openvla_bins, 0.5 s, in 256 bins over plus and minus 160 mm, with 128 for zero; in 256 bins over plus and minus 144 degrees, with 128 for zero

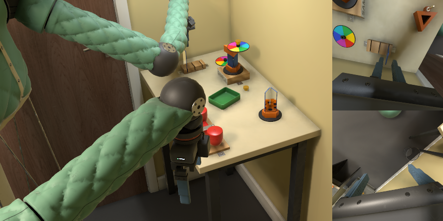R 54 148 974, 11 81 57, 24 -58 78, 110. L 78 -301 2034, 11 81 58, -94 27 -20, 24. Base. Camera 1072, -11 -81 -57

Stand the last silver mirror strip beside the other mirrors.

128 128 128 128 128 128 255 130 148 141 128 128 128 55 128 128 128
